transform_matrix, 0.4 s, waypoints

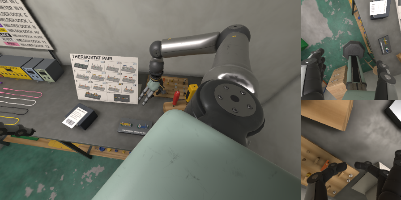R 385 -475 71, 0 0 -100, 31 95 0, 16, tips 0 -18 129, 23 102 129, 0 16 130, -23 102 129. L 398 102 403, 0 0 -100, 0 -100 0, 126, tips 0 76 145, 23 -74 147, 0 -74 147, -23 -74 147. Base. Head -52 52. Camera 99 -61 671, 38 -48 -79, -79 -62 0
right matrix: -0.951 0.309 0.005 0.385 0.309 0.951 -0.001 -0.475 -0.005 0.000 -1.000 0.071; gripper: 0.016; thumb: 0.000 -0.018 0.129; index: 0.023 0.102 0.129; middle: 0.000 0.016 0.130; ring: -0.023 0.102 0.129
left matrix: 1.000 0.001 -0.002 0.398 0.001 -1.000 0.001 0.102 -0.002 -0.001 -1.000 0.403; gripper: 0.126; thumb: 0.000 0.076 0.145; index: 0.023 -0.074 0.147; middle: 0.000 -0.074 0.147; ring: -0.023 -0.074 0.147
base: 0.000 0.000 0.000
head: -0.907 0.909

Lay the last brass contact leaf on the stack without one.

right matrix: -0.683 0.730 0.006 0.445 0.730 0.683 0.000 -0.610 -0.004 0.005 -1.000 0.070; ring: -0.023 0.103 0.129
left matrix: 1.000 0.000 -0.002 0.398 0.000 -1.000 0.000 0.102 -0.002 0.000 -1.000 0.403
